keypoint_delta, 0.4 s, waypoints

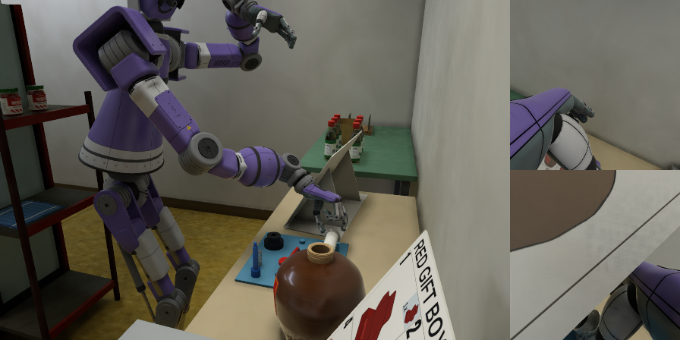R 221 501 1010, 14 93 -34, 91 -26 -32, 28, tips 15 17 124, 15 77 125, 6 43 75, -10 40 67. L 57 -35 1190, 7 63 -78, -98 -11 -18, 96, tips 15 12 123, 21 -106 124, 4 -106 125, -13 -107 122. Base. Camera 572, 0 30 95, 100 1 0

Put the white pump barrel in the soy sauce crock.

R498515498505499499496502502t500502500i500499500m500500499r500500500 L500500500 B500500500
